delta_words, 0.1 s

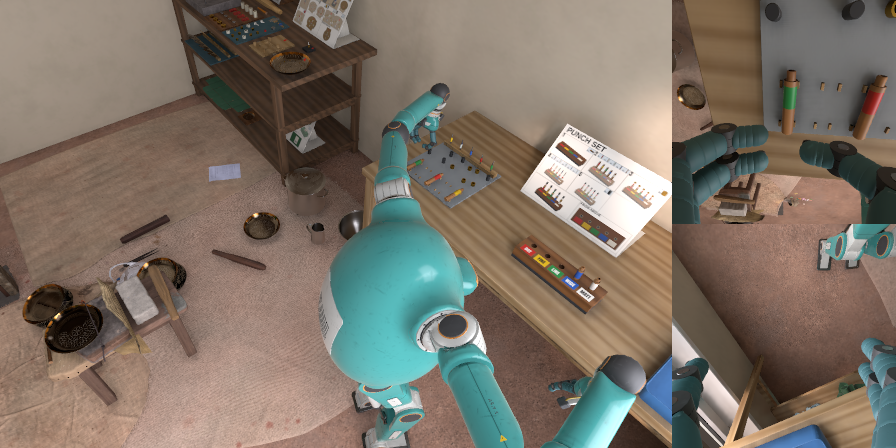R 538 1068 361, 0 100 0, -19 0 98, 126, tips 0 -75 146, 12 74 147, -12 74 147. L 344 1195 1483, -19 98 -9, 60 4 -80, 23, tips 0 20 129, 12 -20 131, -12 -19 131. Base. Camera 1306, 0 75 66, 100 0 0

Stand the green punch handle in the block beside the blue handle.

R right 0 L down 14 open 1t500500500i500500500m500500500 B500500500
